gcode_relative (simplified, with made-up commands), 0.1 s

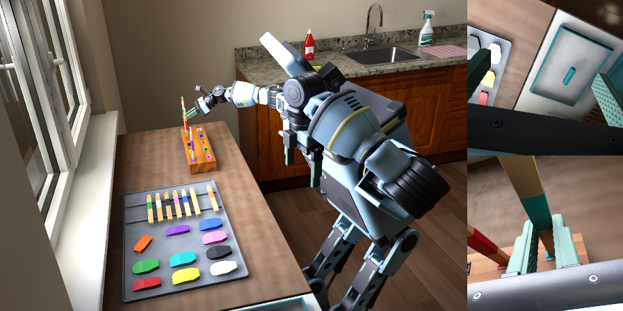R 355 -852 130, 87 -16 -47, -18 -98 0, 17. L 354 238 385, 0 0 -100, 0 100 0, 110. Base. Camera 818 999 903, -31 -83 -47, -92 38 -6

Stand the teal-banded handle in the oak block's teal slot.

T1 G91 G1 X-0.3 Y0.1 Z-8.0 A0.0 B0.0 C0.0 S0.0
